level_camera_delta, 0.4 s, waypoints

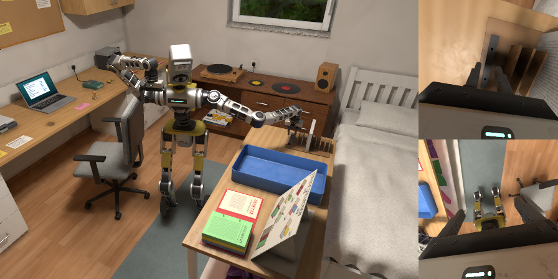R -288 708 1415, 0 100 0, -99 0 13, 110. L 583 1081 1694, 7 98 18, 92 0 -40, 32. Base. Camera 1138, 1 56 83, 100 -1 0

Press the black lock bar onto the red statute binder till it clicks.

R500500500 L502518500 B500500500
